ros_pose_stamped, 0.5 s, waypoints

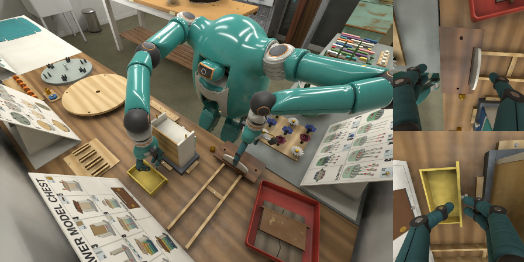R 568 66 63, 0 0 -100, -100 -2 0, 17, tips 0 -17 146, 12 16 146, -12 17 147. L 302 304 95, 0 0 -100, 100 2 0, 117, tips 0 68 146, 12 -67 147, -12 -67 147. Base. Camera 728 418 668, -50 -42 -76, -66 75 1
right_pose: {position: {x: 0.5678, y: 0.0662, z: 0.0634}, orientation: {x: -0.714, y: 0.700, z: 0.000, w: 0.002}}
right_gripper: {position: 0.0170}
right_thumb: {thumb_x: 0.0000, thumb_y: -0.0174, thumb_z: 0.1458}
right_index: {index_x: 0.0115, index_y: 0.0165, index_z: 0.1463}
right_middle: {middle_x: -0.0115, middle_y: 0.0168, middle_z: 0.1466}
left_pose: {position: {x: 0.3024, y: 0.3039, z: 0.0953}, orientation: {x: 0.701, y: 0.713, z: 0.002, w: 0.002}}
left_gripper: {position: 0.1174}
left_thumb: {thumb_x: 0.0000, thumb_y: 0.0677, thumb_z: 0.1457}
left_index: {index_x: 0.0115, index_y: -0.0667, index_z: 0.1470}
left_middle: {middle_x: -0.0115, middle_y: -0.0667, middle_z: 0.1469}
base: {forward: 0.0000, left: 0.0000, turn_left: 0.000}

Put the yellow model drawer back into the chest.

right_pose: {position: {x: 0.5643, y: 0.0648, z: 0.0391}, orientation: {x: -0.717, y: 0.697, z: -0.001, w: 0.003}}
right_gripper: {position: 0.0174}
right_thumb: {thumb_x: 0.0000, thumb_y: -0.0175, thumb_z: 0.1457}
right_index: {index_x: 0.0115, index_y: 0.0166, index_z: 0.1462}
right_middle: {middle_x: -0.0115, middle_y: 0.0177, middle_z: 0.1466}
left_pose: {position: {x: 0.3029, y: 0.3045, z: 0.0607}, orientation: {x: 0.704, y: 0.710, z: 0.002, w: 0.001}}
left_gripper: {position: 0.1182}
left_thumb: {thumb_x: 0.0000, thumb_y: 0.0677, thumb_z: 0.1456}
left_index: {index_x: 0.0115, index_y: -0.0675, index_z: 0.1468}
left_middle: {middle_x: -0.0115, middle_y: -0.0675, middle_z: 0.1467}
